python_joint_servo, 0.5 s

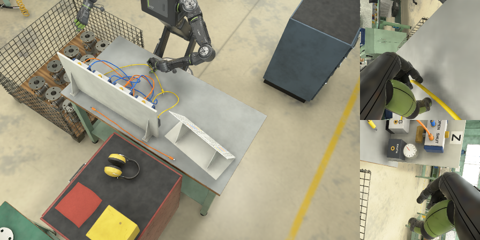R joints 90 89 -91 129 43 -49 -3, 475 -385 1054, 53 -53 -67, 71 70 0, 17, tips 15 24 124, 15 69 126, 7 44 74, -10 40 66, -21 39 59. L joints 70 52 -107 107 124 -40 -133, 341 96 818, 32 -47 -82, 82 57 -1, 17, tips 15 -24 124, 15 -70 125, 6 -43 74, -10 -40 66, -21 -39 59. Torso joints 445. Base. Camera 1389 955 2550, -42 -24 -88, -54 84 3
right.servo_j([1.564, 1.546, -1.589, 2.247, 0.745, -0.850, -0.048])
right.gripper.move(0.017)
right.move_thumb(0.015, 0.024, 0.124)
right.move_index(0.015, 0.069, 0.126)
right.move_middle(0.007, 0.044, 0.074)
right.move_ring(-0.010, 0.040, 0.066)
right.move_little(-0.021, 0.039, 0.059)
left.servo_j([1.218, 0.912, -1.868, 1.872, 2.157, -0.693, -2.315])
left.gripper.move(0.017)
left.move_thumb(0.015, -0.024, 0.124)
left.move_index(0.015, -0.070, 0.125)
left.move_middle(0.006, -0.043, 0.074)
left.move_ring(-0.010, -0.040, 0.066)
left.move_little(-0.021, -0.039, 0.059)
torso.move(0.445)
base.move(0.000, 0.000, 0.000)

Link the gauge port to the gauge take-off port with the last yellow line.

right.gripper.move(0.018)
right.move_thumb(0.016, 0.024, 0.124)
right.move_index(0.016, 0.069, 0.125)
left.servo_j([1.231, 0.933, -1.866, 1.898, 2.151, -0.701, -2.302])
left.move_middle(0.006, -0.044, 0.074)
left.move_ring(-0.010, -0.041, 0.065)
